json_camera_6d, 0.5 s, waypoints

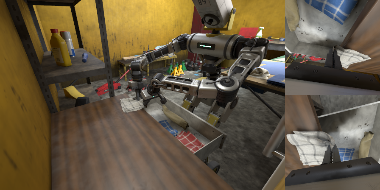R -23 22 887, 7 94 34, 84 -23 48, 4. L 18 50 830, -29 58 76, -83 24 -50, 3. Base. Camera 1269, -2 -89 -46
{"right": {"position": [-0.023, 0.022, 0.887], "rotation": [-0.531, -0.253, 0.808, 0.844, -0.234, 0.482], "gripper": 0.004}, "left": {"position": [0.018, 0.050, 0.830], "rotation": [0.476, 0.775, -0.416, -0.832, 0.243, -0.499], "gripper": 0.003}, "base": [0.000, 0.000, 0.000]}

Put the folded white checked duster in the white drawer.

{"right": {"position": [0.046, 0.059, 0.962], "rotation": [-0.537, -0.245, 0.807, 0.840, -0.243, 0.485], "gripper": 0.000}, "left": {"position": [0.087, 0.087, 0.906], "rotation": [0.472, 0.776, -0.417, -0.835, 0.242, -0.495], "gripper": 0.004}, "base": [0.000, 0.000, 0.000]}
